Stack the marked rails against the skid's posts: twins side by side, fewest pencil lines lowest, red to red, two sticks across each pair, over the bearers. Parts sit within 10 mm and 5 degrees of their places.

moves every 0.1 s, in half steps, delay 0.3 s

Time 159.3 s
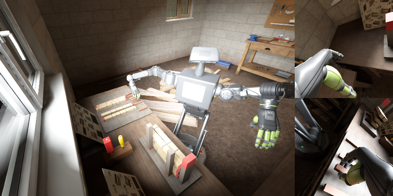C536 R464709544500600500552500414011t515534624i523560625m506560625r491540561l479540555e518652581 L622632352500600500532500595096t515512623i521394624m504394625r487393622l472396602e696607405

R504464375e454500481
R505466374
R509464372r500501498l500501499
R514464373
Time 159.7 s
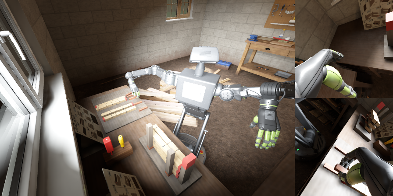C536 R465696525500600500552500414011t515534624i524560625m507560625r490541558l479540553e512649579 L622632352500600500532500595096t515512623i521394624m504394625r487393622l472396602e696607405

R521466376
R530466377
R538466381
R545466382
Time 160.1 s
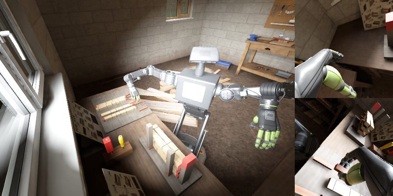C536 R468688498500600501552500415011t515534624i524560625m507560625r490542556l478541552e498646571 L622633352500600500532500595096t515512623i521394624m504394625r487393622l472396602e696607405

R555466385
R561468389
R566470393
R572470396
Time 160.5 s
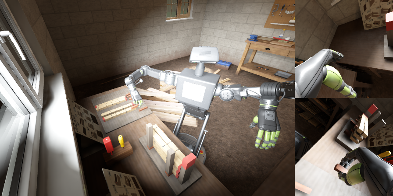C536 R475682475500600501552500415011t515534624i524560625m507560625r490542556l478541552e487641563 L622633352500600500532500595096t515512623i521394624m504394625r487393622l472396602e696607405

R573472395
R573476395e455456389
R573482395e464452383
R572482396
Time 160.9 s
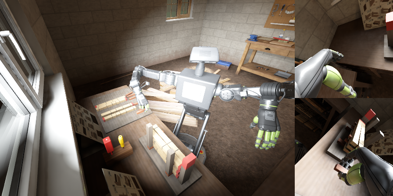C536 R490675452500600501552500415011t515534624i524560625m507560625r490542556l478541552e474635545 L622633352500600500532500595096t515512623i521394624m504394625r487393622l472396602e696607405

R574488397
R575490394
R573492395
R573494395499502503500e526466366
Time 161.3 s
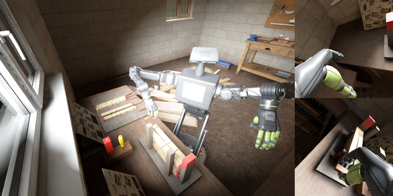C536 R509671426500600501552500415011t515534624i524560625m507560625r490542556l478541552e465624511 L622633352500600500532500595096t515512623i521394624m504394625r487393622l472396602e696607405

R572496396e537470372
R572496396e546480380
R573498395e556490382
R572500396e565496390
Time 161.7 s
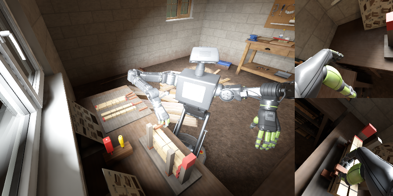C536 R523670406500600501552501415011t515534624i524560625m507560625r490542556l478541552e468619489 L622633352500600500532500595096t515512623i521394624m504394625r487393622l472396602e696607405

R569500399e569500401
R563500407e573506410
R546498429e559508435
R528498455e540508459
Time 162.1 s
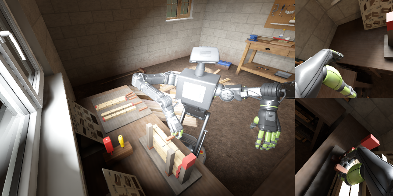C536 R540669383500600501552501414011t515534624i524560625m507560625r490542556l478541552e481616463 L622633351500600500532500595096t515512623i521394624m504394625r487393622l472396602e696607405

R509496479t500513496i499494498m499493498r500501500l500501499e519504482
Re506504493
R496498501
R499498503498500501500
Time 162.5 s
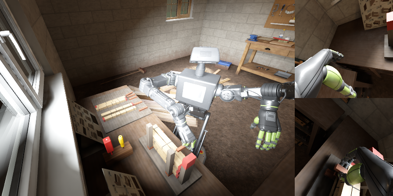C536 R552670368500600501552501414011t515534624i524560625m507560625r490542556l478541552e493617449 L622633351500600500532500595096t515512623i521394624m504394625r487393622l472396602e696607406

hold
R499498503
hold
hold
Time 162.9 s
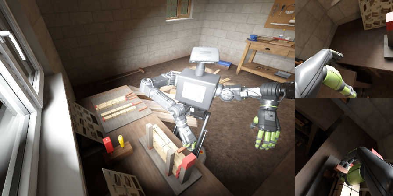C536 R552670367500600500551500414011t515534624i524560625m506560626r490543556l478542551e494618448 L622633352500600500532500595096t515512623i521394624m504394625r487393622l472396602e696607406

R498498505
R497496508
R498496507
hold
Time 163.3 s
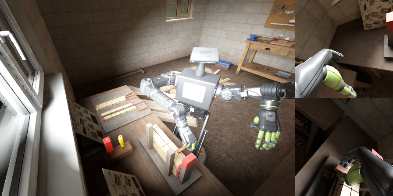C536 R552670367500600500552500414011t515534624i524560625m506560626r490543556l478542551e494618448 L622633352500600500532500595096t515512623i521394624m504394625r487393622l472396602e696607406

hold
R498498501
R486500490499498498500
R473502480
R466508472499498498500
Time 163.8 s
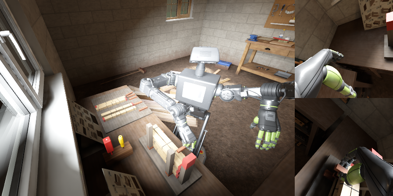C536 R552670367500600500552500414011t515534624i524560625m506560626r490543556l478542551e493618449 L622633352500600500532500595096t515512623i521394624m504394625r487393622l472396602e696607406

R468512472
R476514481498498501500e505516492
R486516492e504508494
R496516500e503506497
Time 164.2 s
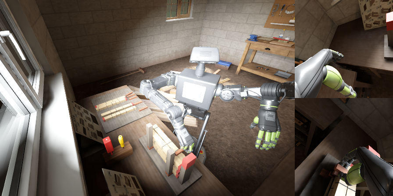C536 R547671363501600500553500415011t515534624i524560625m506560626r490543556l478542551e493621448 L622633352500600500532500595096t515512623i521394624m504394625r487393622l472396602e696607405

R499514503
R499508503
hold
hold
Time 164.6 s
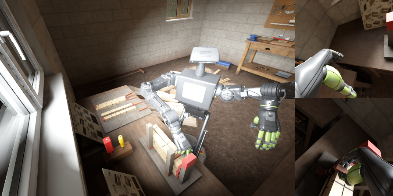C536 R544674359500600499553499415011t515534624i524560625m506560626r490543556l478542551e494624446 L622633352500600500532500595096t515512623i521394624m504394625r487393622l472396602e696607406

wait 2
R499498503t500507498i500497499m500496498
Rt500501500i500500501m500499500
Rt500498500i500502500m500502500
Rt500496500i500504500m500504500
Rm500504500
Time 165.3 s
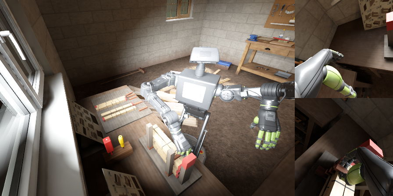C536 R544676359500600499553499415012t515533624i524560625m506560626r490543556l478542551e494624446 L622633352500600500532500595096t515512623i521394624m504394625r487393622l472396602e696607406

R501496504
R501492504i500502500m500503500r500500503l500498503
R501472502r500499504l501497505
R500454506t501499500r500498507l501497505
